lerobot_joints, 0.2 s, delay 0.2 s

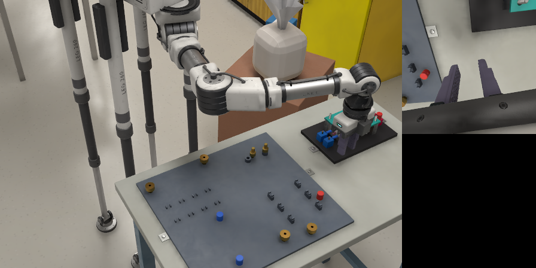R joints 33 95 -85 85 94 -95 -119, 806 97 96, 0 0 -100, 14 99 0, 30. Torso joints 660. Base. Camera 1258 -885 1038, -54 52 -66, 70 72 0
{"j1.pos": 33.0, "j2.pos": 94.7, "j3.pos": -85.3, "j4.pos": 85.3, "j5.pos": 94.1, "j6.pos": -95.1, "j7.pos": -119.2, "grip.pos": 27, "t1.pos": 660.2, "forward.pos": 0.0, "left.pos": 0.0, "turn_left.pos": 0.0}

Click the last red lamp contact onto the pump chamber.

{"j1.pos": 41.9, "j2.pos": 93.7, "j3.pos": -85.7, "j4.pos": 83.7, "j5.pos": 93.1, "j6.pos": -94.6, "j7.pos": -132.0, "grip.pos": 27, "t1.pos": 658.6, "forward.pos": -0.1, "left.pos": 0.0, "turn_left.pos": 0.0}
